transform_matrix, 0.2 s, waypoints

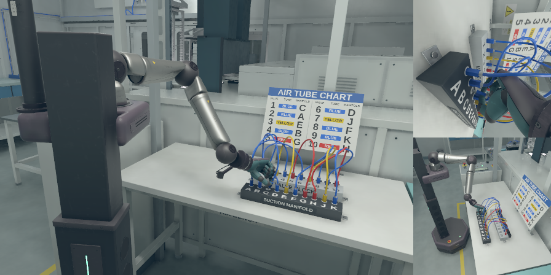R 253 -543 63, -26 -74 -61, 94 -34 1, 1, tips 16 35 107, 19 57 109, 7 45 62, -10 42 56, -22 41 51. Base. Camera -784 -372 554, 95 8 -29, 9 -100 2
matrix: 0.214 0.941 -0.263 0.253 0.576 -0.340 -0.744 -0.543 -0.789 0.008 -0.614 0.063; gripper: 0.001; thumb: 0.016 0.035 0.107; index: 0.019 0.057 0.109; middle: 0.007 0.045 0.062; ring: -0.010 0.042 0.056; little: -0.022 0.041 0.051
base: 0.000 0.000 0.000

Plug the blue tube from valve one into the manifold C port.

matrix: 0.237 0.940 -0.244 0.256 0.645 -0.340 -0.684 -0.534 -0.726 0.005 -0.687 0.059; gripper: 0.000; thumb: 0.021 0.059 0.089; index: 0.024 0.033 0.090; ring: -0.010 0.043 0.056; little: -0.021 0.040 0.052
